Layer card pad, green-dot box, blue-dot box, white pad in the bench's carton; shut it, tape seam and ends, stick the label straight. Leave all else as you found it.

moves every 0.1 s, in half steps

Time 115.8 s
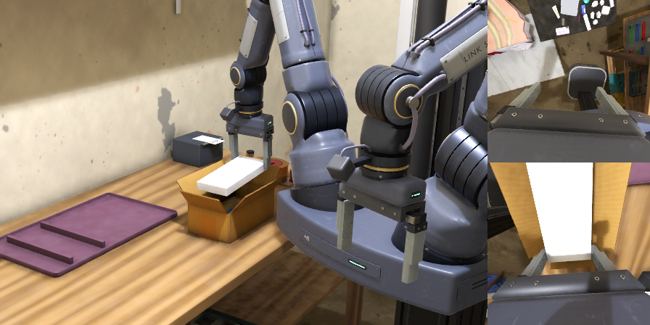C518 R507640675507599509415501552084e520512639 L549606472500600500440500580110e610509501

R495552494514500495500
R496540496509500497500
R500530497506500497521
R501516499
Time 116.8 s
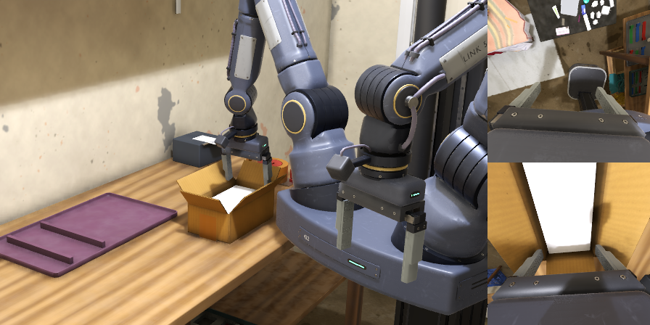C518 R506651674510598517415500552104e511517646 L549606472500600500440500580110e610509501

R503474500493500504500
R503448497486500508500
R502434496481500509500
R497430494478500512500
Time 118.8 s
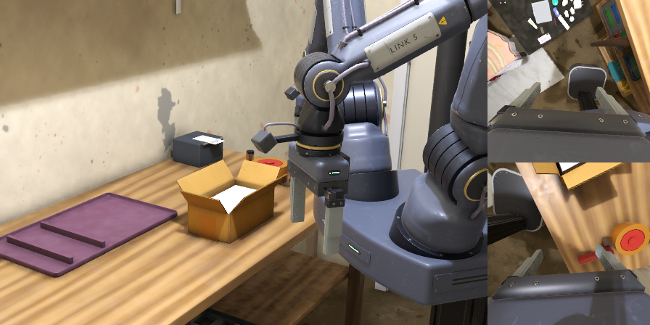C518 R553633699500600500436500577105e556509657 L528606495500600500470500595110e596509503

B486500451
B490500465
B494500480
B498499490
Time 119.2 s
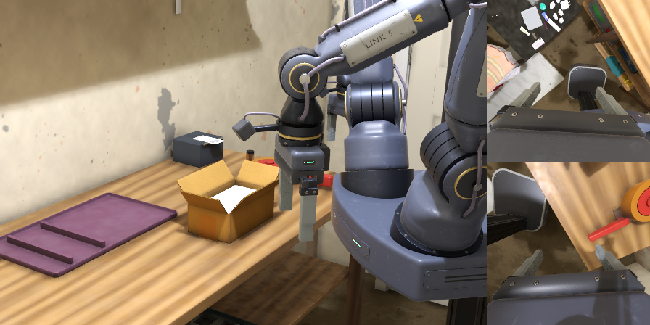C518 R571633704500600500445500583105e568509662 L523606505500600500480500598110e591509504

B499496483
B497491466
B495487451
B495485444
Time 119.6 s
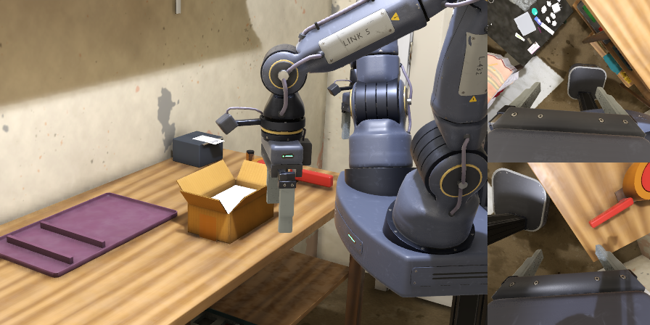C518 R582633710500600500453500588105e576509668 L516606516500600500490500600110e584509509

B495485446
B496488455
B498492470
hold
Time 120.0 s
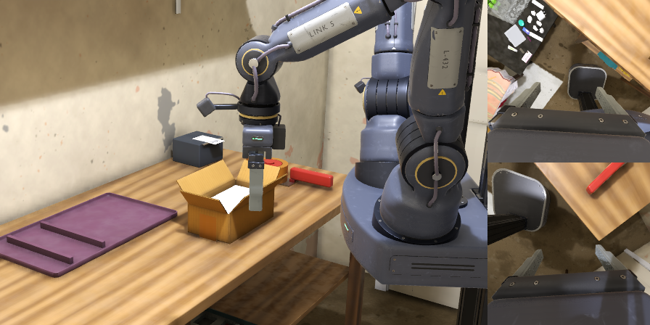C518 R600634717500600500465500594105e588509676 L508606533500600500503500600110e575509517

hold
hold
hold
hold
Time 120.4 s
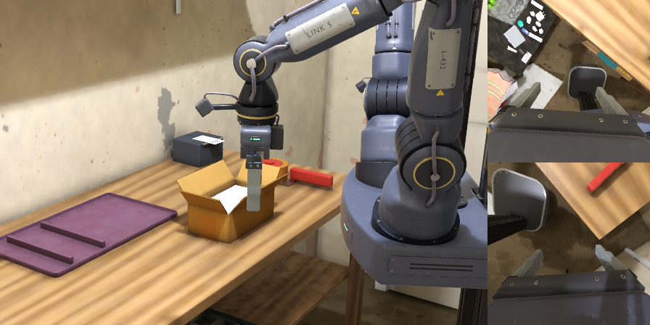C518 R600633716500600500466500594105e588509676 L508606533500600500504500600110e574509517

R464500490496492507460 L493510542500506500500
R424502480490484512460 L484522586500512500500
R407504477487480515460 L481528603500516500500
R407504477487480515500 L481528603500516500500
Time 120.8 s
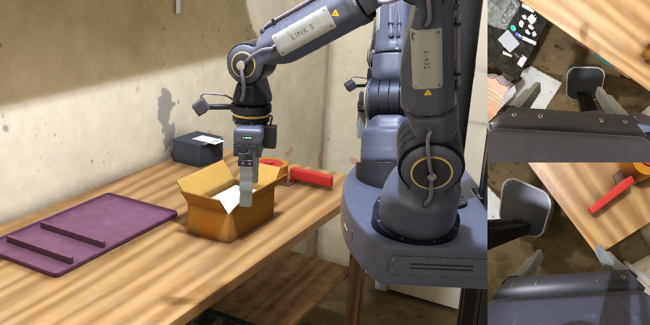C518 R587634713493600494456503590098e588509676 L505610548500600500511500599110e565510520

R412502476488482517460 L481526600500514500500
R410500474487482518460 L482526601501514501500
R412500476485482516460 L482526601501516501500
R413502477487482515460 L482526598501516501500
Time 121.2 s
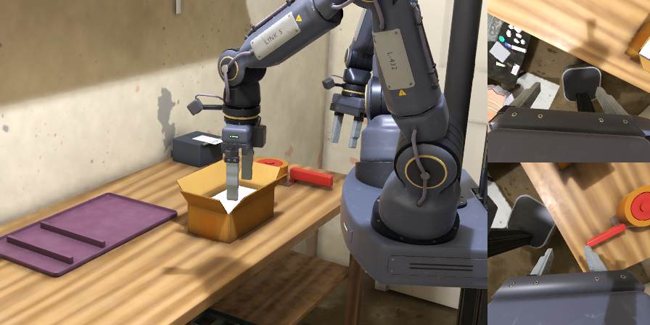C518 R567634708483597482444506582054e589511680 L501616571500600499523501597110e550513529

R412502476488482517460 L482526601501514501500
R415500476488482517461 L482526598500514500500
R413500474488480517500 L482526598500516500500
R412500476488482517500 L481526600503516500500
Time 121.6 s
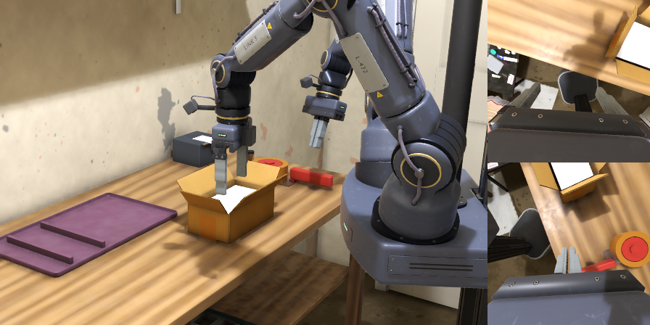C518 R547635703476592470432506573000e589515688 L497622593500600499534501594110e536518543

R415500476488482517500 L482524598503514500500
R415500476488482517500 L484526600501514501500
R417498476487482515500 L484524597501514501500
R416498474487482515500 L484524597501514501500
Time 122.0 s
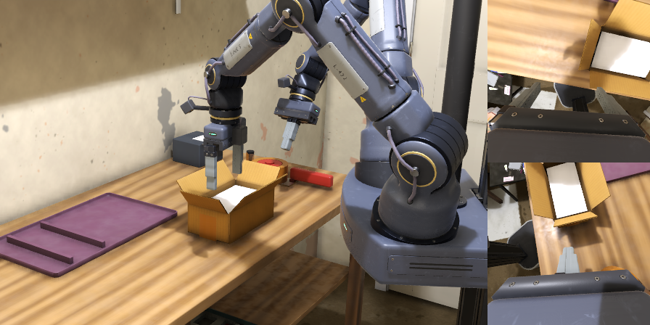C518 R527635698471586457421504562000e586523700 L493628616500600500544500590110e527527560

R416498474488482517500 L482526596501514501500
R422498475490484515500 L484524591501514501500
R454498486493490510500 L492514554500510500500
L499502514
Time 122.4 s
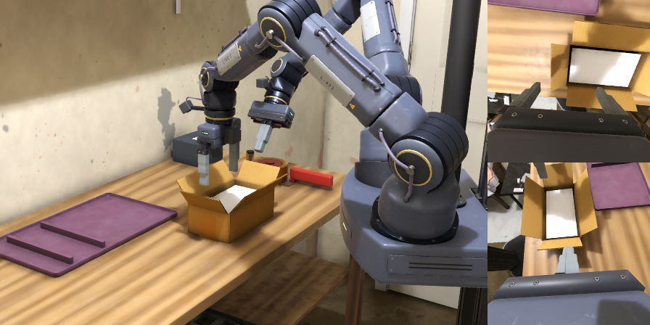C518 R512636694468579447415501552000e581531708 L489633634501600499552500585110e523537574

hold
R503498497
hold
hold
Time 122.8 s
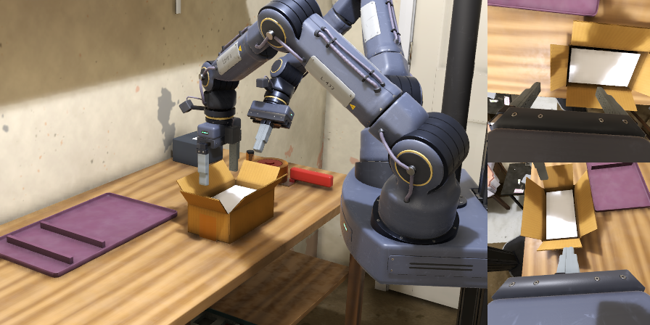C518 R512635694468579447415500552000e581531708 L489633634500600500552500585110e523537574

hold
hold
hold
R501520499 L500520497
R499542499 L499542499
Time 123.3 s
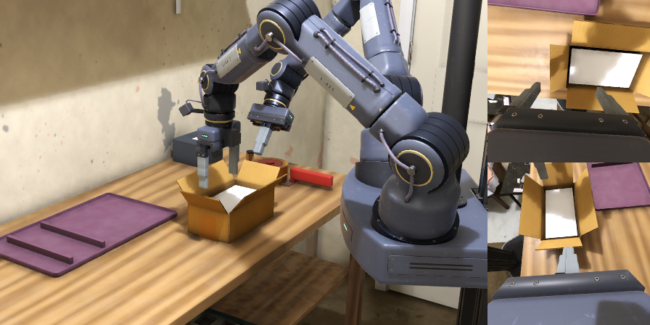C518 R512639694468579447415500552000e580532710 L489636634501600500552500585110e522538574

R497550500 L497550500
R499546499 L497546500501500501500
R495528488 L505528506
R491506478 L515506516
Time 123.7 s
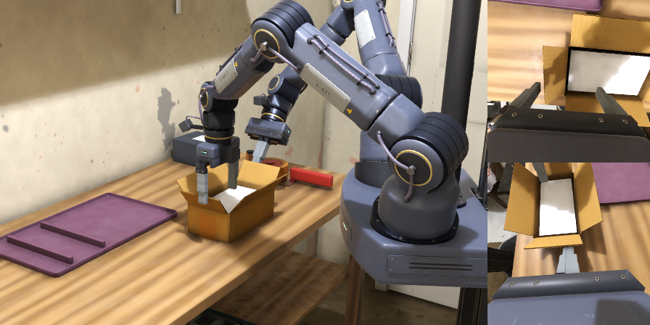C518 R510647693468578447415500552000e578539715 L489645635500600500552500585110e520542577

R488490476 L516490523
R488484476 L518484525
R485486473 L520484528
R483490467 L523488531
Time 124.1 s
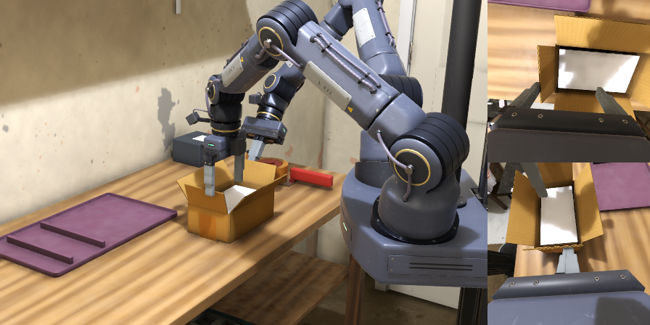C518 R507645687468579447415500552000e575538713 L493642641500600500552500585110e522542581

R481500465 L522494532e504510519
R483508467 L522498532
R483512467 L520502528
R481512465 L519506526
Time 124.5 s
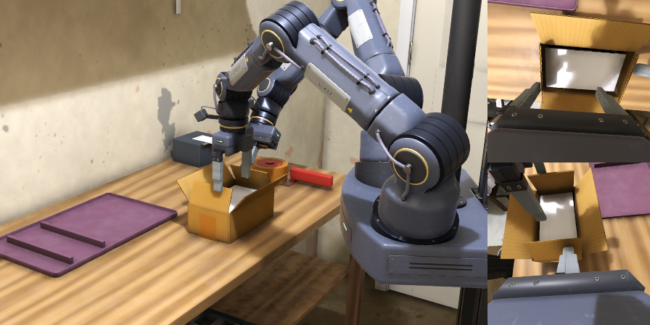C518 R502647680468579447415500552000e571539713 L497642648500600500552500585110e524543585

R484512465 L518512525
R487512471 L515516522
R494514481 L515520519
R499516490 L512522516
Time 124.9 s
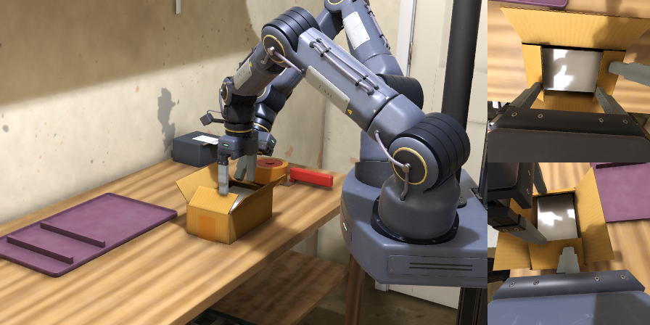C518 R500650676468579448415500552000e567541714 L500646653500600500552500585110e525546590

R502512496 L511524512
R503508497 L508526509
L507528504
L506528503
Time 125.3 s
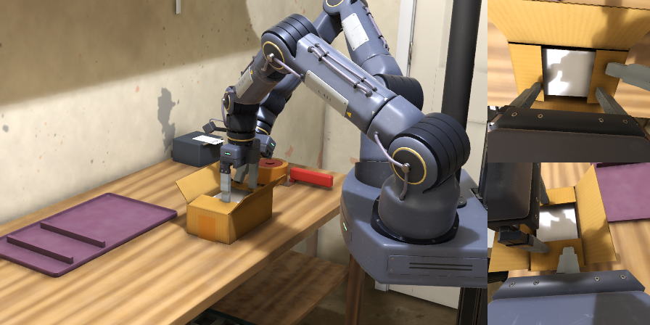C518 R499651676468579447415500552000e566543715 L501651655500600500552500585110e525550593

L503518500
L503508500
R501500501
hold
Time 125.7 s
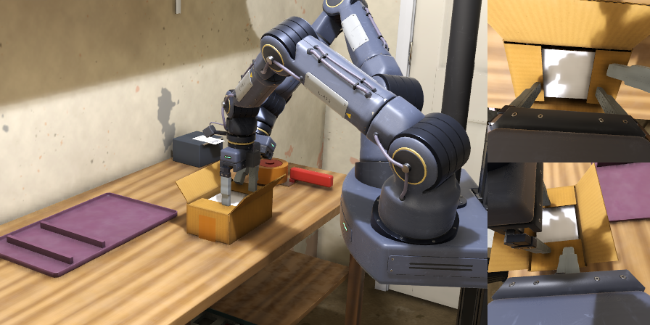C518 R500651676468579447415500552000e566543715 L501653655500600500552500585110e525551594

R501492501
R504458510
R503426521501498501500
R485420531
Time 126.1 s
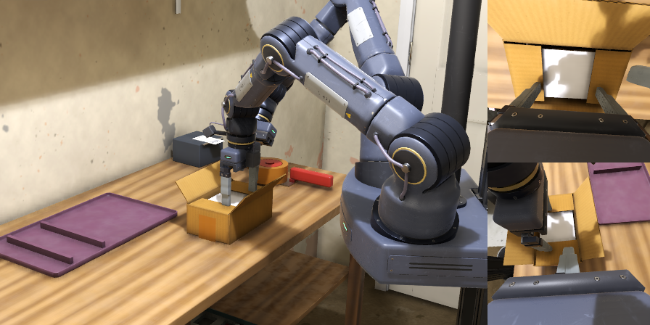C518 R499641679468579448414499551000e570537712 L501653655500600500552500585110e525552594

R461434534500498500500
R438462533
R424488530
R426512523
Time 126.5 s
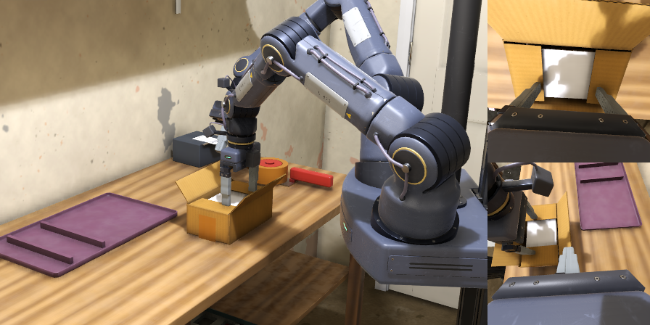C518 R485635687469579447414500551000e565537710 L501653655500600500552500585110e525552594

R440530515500500500500
R465544503
R490550490
R516524479
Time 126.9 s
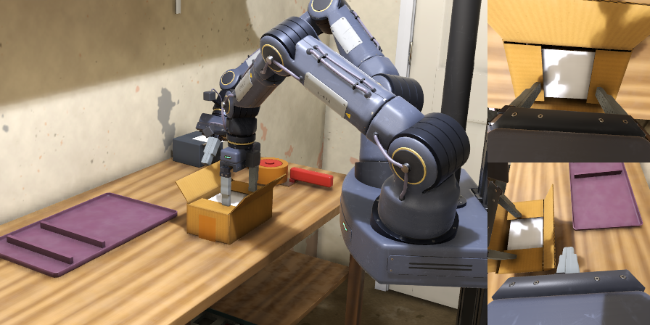C518 R479644687469579447414500550000e557547713 L501654655500600500552500585110e525551594

R535496473
R542480472
R539480472
R543490473
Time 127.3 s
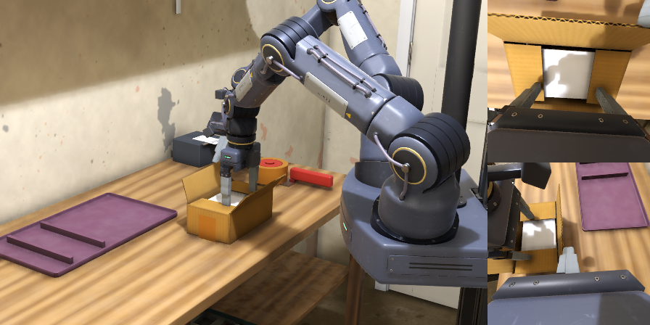C518 R487641682468579447414499551000e562541712 L501654655500600500552500585110e525551594

R543498479
R538502479
R532504476
R528512477
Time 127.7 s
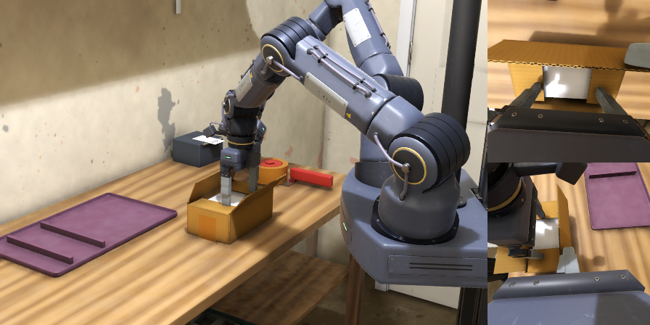C518 R494642678468579448414499551000e566538711 L501654655500600500553500585110e525552594

R526518478
R522524480
R520530481 L502494496500500500460
R522538482 L498460489500498500460
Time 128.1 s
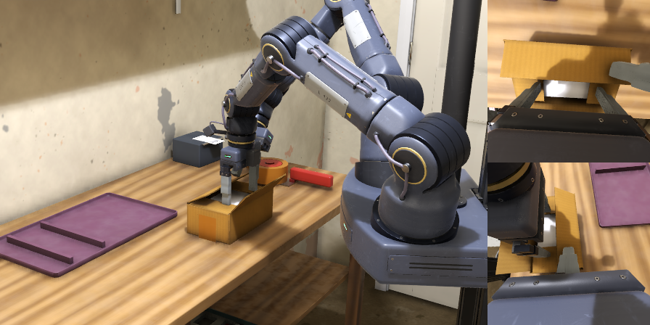C518 R498646675468579448414499551000e567540713 L501653655500600500553500585110e525551594

R523540481 L498424480500496500460
R517526486 L516410479500496500460
L543422482500498500460
L573454484500500500460
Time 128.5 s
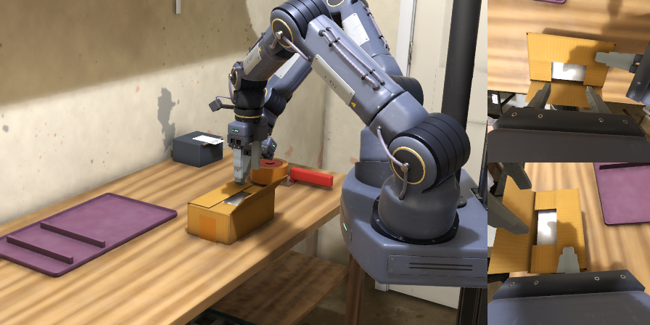C518 R500651673468579447414499551000e567543715 L507635651500600500551500586063e529539587

L590486485500500500460
R506506495 L592506488500500500460
L581518490500500500460e522486506
L551538496499500499473
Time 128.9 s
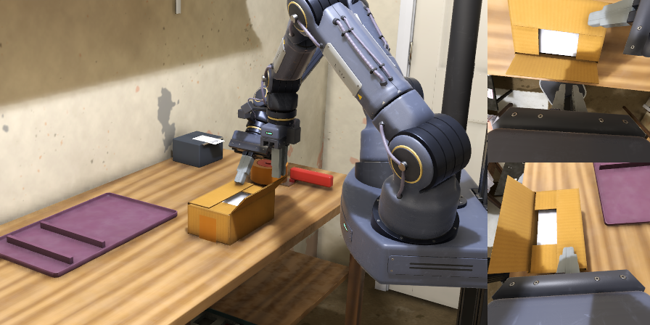C518 R500651673468579447414499551000e567543715 L525638649500600500551500586006e536532587

L517552503500500500500
L488532514507508504500
L468500522514518512500
L462484521518522513500
